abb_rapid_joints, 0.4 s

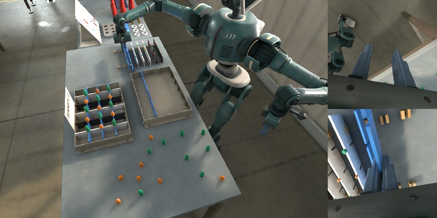R joints 108 85 -114 87 -89 84 -66, 396 -551 108, 0 -1 -100, 93 -37 1, 4. L joints 127 106 -111 126 -89 107 -53, 275 445 175, 1 0 -100, 96 27 0, 32. Torso joints 413. Base. Camera 931 558 898, -40 -50 -76, -78 62 0
T_ROB_R: MoveAbsJ [108.1,84.8,-113.8,86.7,-88.8,84.2,-66.4], vmax, fine, tool0;
T_ROB_R: g_MoveTo 3.8;
T_ROB_L: MoveAbsJ [127.5,106.0,-111.5,125.7,-89.3,107.4,-52.6], vmax, fine, tool0;
T_ROB_L: g_MoveTo 32.0;
Set_torso [413.2];
Set_base [0.0,0.0,0.0];

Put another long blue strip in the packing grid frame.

T_ROB_R: MoveAbsJ [110.3,80.8,-116.8,103.0,-88.8,83.0,-46.6], vmax, fine, tool0;
T_ROB_R: g_MoveTo 0.0;
T_ROB_L: MoveAbsJ [127.5,106.0,-111.4,125.6,-89.2,107.4,-52.7], vmax, fine, tool0;
